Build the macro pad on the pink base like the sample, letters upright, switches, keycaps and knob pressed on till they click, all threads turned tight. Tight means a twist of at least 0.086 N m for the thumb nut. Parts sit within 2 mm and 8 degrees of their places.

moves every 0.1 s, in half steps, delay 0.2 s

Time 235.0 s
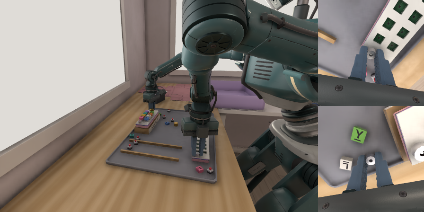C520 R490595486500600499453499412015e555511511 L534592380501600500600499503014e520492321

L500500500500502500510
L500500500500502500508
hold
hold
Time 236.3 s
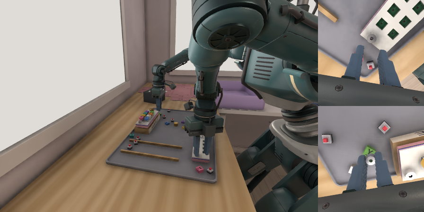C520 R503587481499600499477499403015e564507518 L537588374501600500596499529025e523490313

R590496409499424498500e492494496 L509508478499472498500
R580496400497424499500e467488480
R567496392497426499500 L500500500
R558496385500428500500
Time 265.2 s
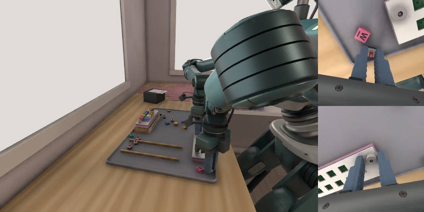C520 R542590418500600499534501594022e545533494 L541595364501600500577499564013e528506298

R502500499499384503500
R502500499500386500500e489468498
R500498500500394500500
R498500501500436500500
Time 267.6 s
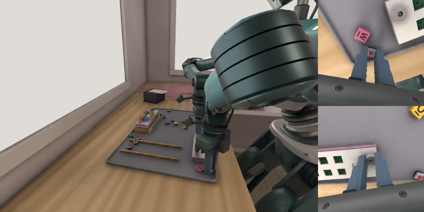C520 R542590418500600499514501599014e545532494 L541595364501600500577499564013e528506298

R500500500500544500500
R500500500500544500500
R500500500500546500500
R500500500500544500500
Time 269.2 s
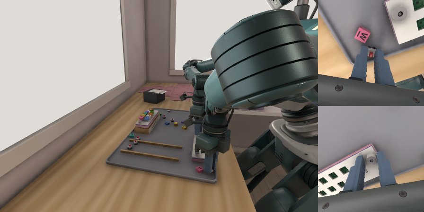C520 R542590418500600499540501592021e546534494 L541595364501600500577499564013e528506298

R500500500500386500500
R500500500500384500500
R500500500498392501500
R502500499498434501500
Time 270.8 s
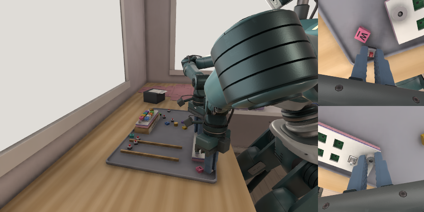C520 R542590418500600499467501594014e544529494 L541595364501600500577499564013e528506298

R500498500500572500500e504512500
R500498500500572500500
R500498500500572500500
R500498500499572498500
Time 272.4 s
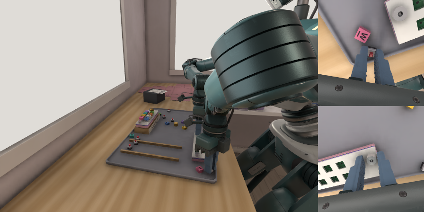C520 R542590418500600499519501598022e545532494 L541595364501600500577499564013e528506298

R500500500498386501500
R500500500498394501500
R500500500500434500500
R502500499500476500500
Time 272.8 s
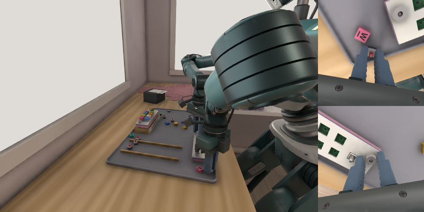C520 R542590418500600499437501578022e543526494 L541595364501600500577499564013e528506298

hold
hold
R498500501500532500478
R498498501500562500500
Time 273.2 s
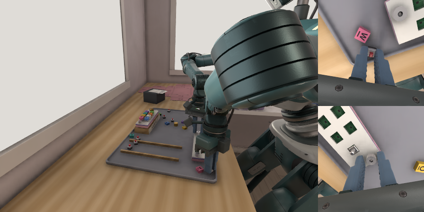C520 R542590418500600499417501556022e543525494 L541595364501600500577499564013e528506298

R500500500502572499500
R500500500502572499500e502510499
R500500500500572500500
R500500500500568500500
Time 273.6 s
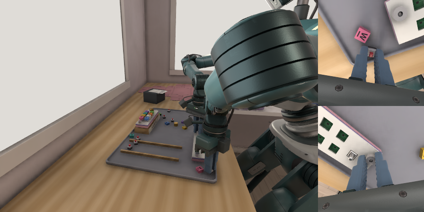C520 R542590418500600499443501582015e543527494 L541595364501600500577499564013e528506298

R500500500500494500500 L500500500
hold
hold
hold
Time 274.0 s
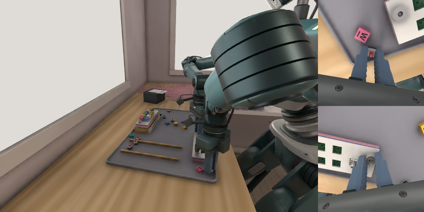C520 R542590418500600499471501596014e544529494 L541595364501600500577499564013e528506298

hold
R500500500500504500500
R500500500500510500500
hold
hold
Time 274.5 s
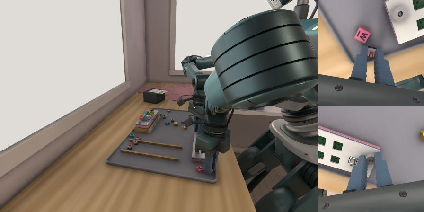C520 R542590418500600499467501595014e544529494 L541595364501600500577499564013e528506298

R500500500500528500500
R500500500500552500500
R500500500500536500500
R500500500500512500500
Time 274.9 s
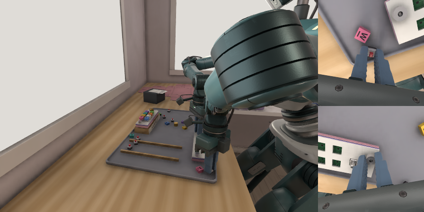C520 R542590418499600499484501599014e544529494 L541595364501600500577499564013e528506298

hold
hold
R500500500500520500500
R500500500500538500500e500500500
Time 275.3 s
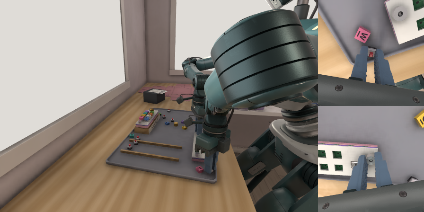C520 R542590418499600499494501600014e545531494 L541595364501600500577499564013e528506298

R500500500500528500500
hold
hold
R500500500500500500510
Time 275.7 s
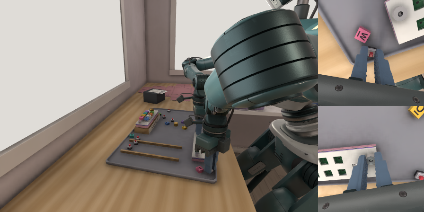C520 R542590418499600499512501599014e545531494 L541595364501600500577499564013e528506298

R500500500500500500508
hold
hold
R500498500 L500498500
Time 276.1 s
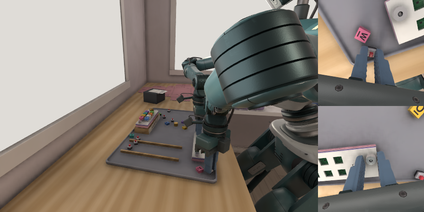C520 R542590418499600499512501599022e545531494 L541595364501600500577499564013e527506298

R500484500 L500482500
R497470503 L500468504500496500500
R487474522 L501470521500482500500
R474486546499498498503 L501478542500464500500
R461496568 L500486564500444500500
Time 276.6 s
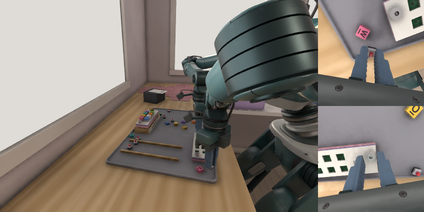C520 R541586419499600499512501599022e544529494 L541590365501600501575499566013e528504298

R450500585500498500500 L501490578500430500500
R447502592500496500500 L501494572500436500500
R446506595 L501498553500452500500e480508556
R446508590502496499500 L500506528500474500500e489502528
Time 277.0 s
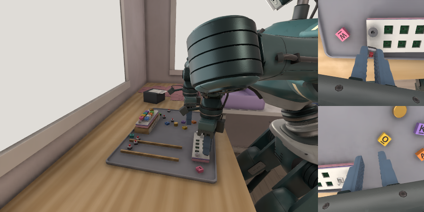C520 R532585435500600499510501599025e553525506 L541587380501600500540499592013e521505310

R449510587 L499512509
R457512574501498502500 L500510500
R470514556501498502500
R484508527
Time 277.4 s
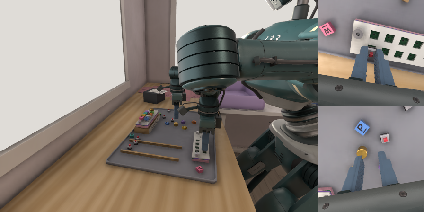C520 R520587455500600499508501600025e563522516 L542589385501600500524500597013e519507318

R495504508
hold
R500500500
R500502500
R501516497500498500500 L500502500
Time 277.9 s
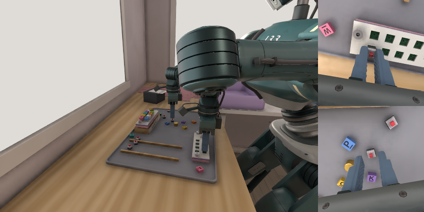C520 R517589461500600499507501600025e566522518 L542589385501600500524500597013e519507318

R502530499500496500500 L502502499502498499500
R502526499 L502504499
R500514500500500500475 L500504500
L500510500
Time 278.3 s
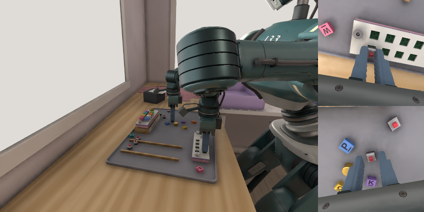C520 R517593461500600500506500600025e566523517 L542589385502600501524499597013e519507318

L500518500
L500522500
L500528500
L500524500
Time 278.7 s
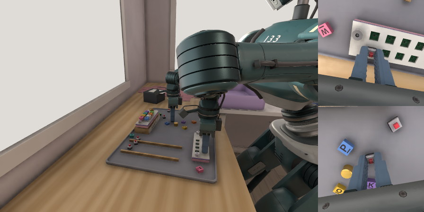C520 R517594461500600499506501600012e566524517 L542591385501600501524499597013e519508318

hold
hold
L500508500
L500500500500500500510
L500498500500500500503
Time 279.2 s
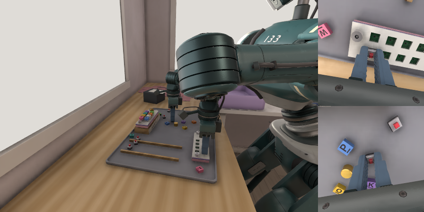C520 R517594461500600499506501600012e566524517 L542592385501600501524499597013e519509318

R500500500 L500496500
L500482500
R500496500 L496468500500498500500
R500478500 L472472504500484500500
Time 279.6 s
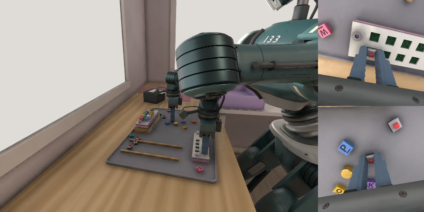C520 R517594461500600499506501600012e566524517 L542591385501600501524499597016e519509318

R500462496 L443486513500466500508
R508468476500502500500 L411494520500450500500
R517480453500504500500 L388498525500438500500e497502510
R527488428500506500500e462500473 L379502524500434500500e493502522
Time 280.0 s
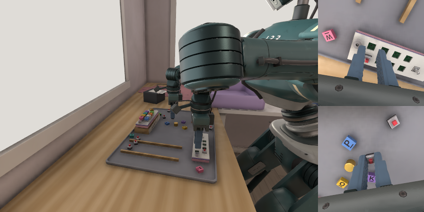C520 R518588460499600500506501600012e566522518 L533586387501600501506499600024e519506316

R534490408500508500500e449502461 L379502526500432500500
R536492401499508498500 L379504526500432500500
R536494401499508498500 L379506524501434502500
R539496403500510500500 L379508524499432503500
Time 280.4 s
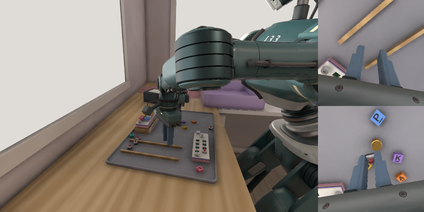C520 R524586442499600500511500599012e558522512 L506587392502600500456500590024e518507321

R537498403500510500500 L383510524499434503500
R537500403499508498500 L403512521501446502500
R535502406500508500500 L429512516501462502500
R530504421498508501500 L460508508501478502500
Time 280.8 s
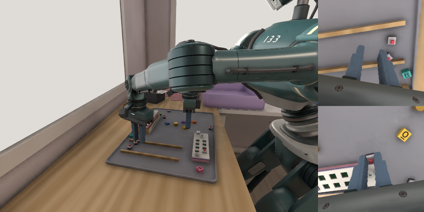C520 R533585421500600500518500598012e546526497 L480589398501600500418501557024e516512333

R522508443498506501500
R512512468
R503516490
R500510500
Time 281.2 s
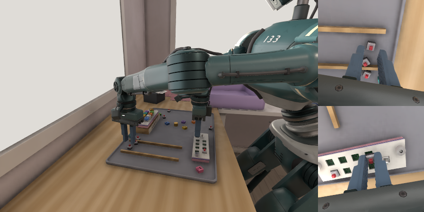C520 R539586405500600500523500597012e538531482 L473590399501600501411501545024e516515341

hold
hold
R498502501 L500518500
R499504503501502497500 L499534498
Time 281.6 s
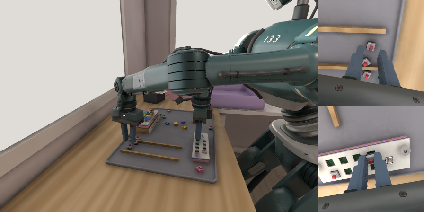C520 R539588405500600499523501597012e538532480 L473590399501600500411500545024e516515340

L500530500
R500504500500500500500 L500514500500500500476
R500510500
R500518500
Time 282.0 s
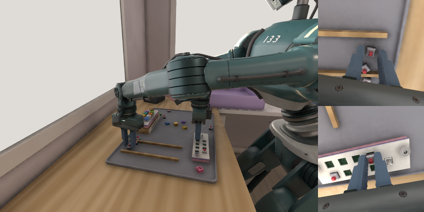C520 R538588405501600500524500597012e538532480 L473596399501600501411500545024e516518341

R500524500
R500528500
R500530500
hold
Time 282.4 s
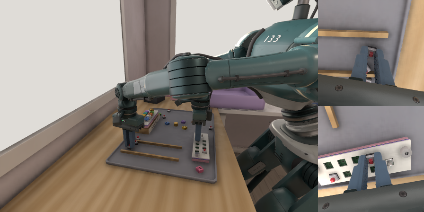C520 R539590405500600500523500597013e538533480 L473596399501600500411500545013e516518341

hold
R500510500
R500502500500500500510e497494499
R500500500500500500503
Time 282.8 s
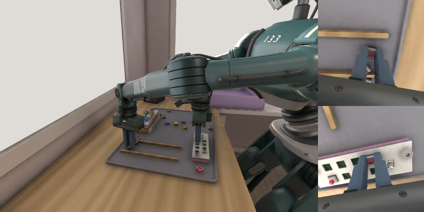C520 R538591405500600500523500597012e538534480 L473596399501600500411500545013e516518341

R500496500
R500480500
R497466503
R488472524500494500500 L500494500
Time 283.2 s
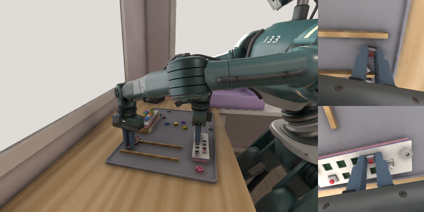C520 R539590405500600500523500597015e538533480 L473596399501600501411500545013e516518341

R479486548500488500508 L504488499
R467496572500482500500 L526486495500496500500
R457498591500476500500 L553486489500494500500
R453500598500474500500 L579486483498492501500
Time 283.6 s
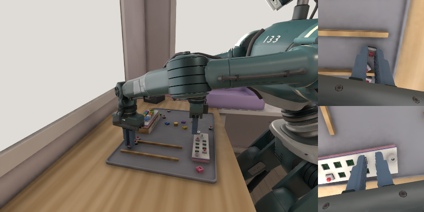C520 R535585412500600500517500599021e539529486 L474594398501600501411500545013e516517341

R454502600500476500500 L601486480499490498500e504466441
R453502598500476500500 L609486479499488498500e507470444
R455502598500474500500 L611488478499488498500e509478450
R453506598500474500500 L611490478499488498500e508482463
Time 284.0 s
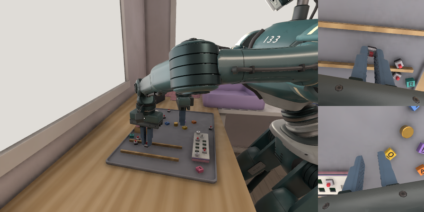C520 R525585434500600499499501600023e550525503 L493591395500600500408500539013e516511329

R455508598503474501500 L609490479499488498500
R453508598503474501500 L609492479499488498500
R456510595500476500500 L607494477499488498500
R463510580500480500500 L589496482499490498500
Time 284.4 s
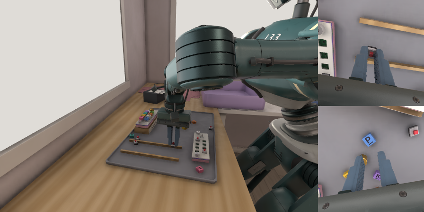C520 R514586456500600500479500598023e560520514 L517588390500600501405500530013e518507320

R473510559501484502500 L565500486499494498500
R484508532 L536508493
R496504508500498500500 L510514498
R500500500 L500510500500500500500
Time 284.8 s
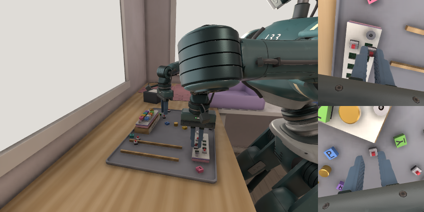C520 R507588472500600499466500594023e566520518 L535587386501600500403501524013e519507317

hold
hold
hold
R501518497500504500500 L501502502
R501532497500508500500 L500504504500498500500
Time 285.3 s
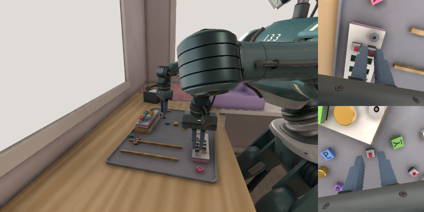C520 R507588472500600499466500594023e566520518 L535589386501600500403501524013e519508317

R502528499 L499504503e499496509
R500514500500502500476 L500504500
L502510499
L500518500
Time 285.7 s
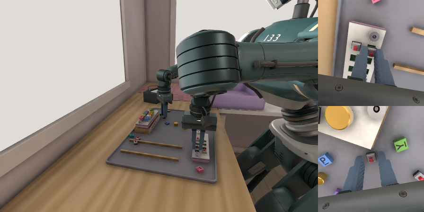C520 R507593472500600499469500595023e565522517 L535590387501600500403501523013e519508318

L500524500
L499528498
L501528497
hold
